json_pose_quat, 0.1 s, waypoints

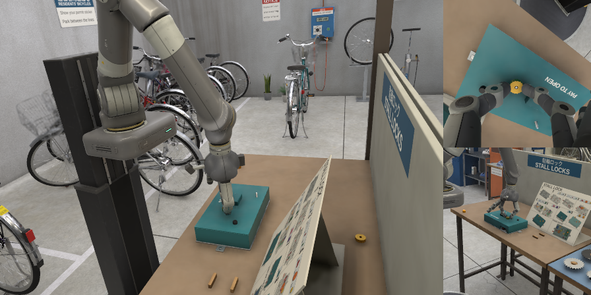R 457 -54 85, -4 5 -100, -60 80 7, 18, tips 0 -23 176, 30 122 159, 0 18 178, -30 122 159. Base. Camera 874 -759 599, -47 80 -38, 88 47 -10
{"arm": {"position": [0.457, -0.054, 0.085], "rotation": [0.011, 0.318, -0.947, -0.032], "gripper": 0.018, "thumb": [0.000, -0.023, 0.176], "index": [0.030, 0.122, 0.159], "middle": [0.000, 0.018, 0.178], "ring": [-0.030, 0.122, 0.159]}, "base": [0.000, 0.000, 0.000]}

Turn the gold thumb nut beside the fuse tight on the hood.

{"arm": {"position": [0.457, -0.054, 0.084], "rotation": [0.000, 0.009, -0.999, -0.034], "gripper": 0.003, "thumb": [0.000, -0.018, 0.174], "index": [0.030, 0.112, 0.167], "middle": [0.000, 0.012, 0.176], "ring": [-0.030, 0.113, 0.166]}, "base": [-0.001, 0.000, 0.000]}
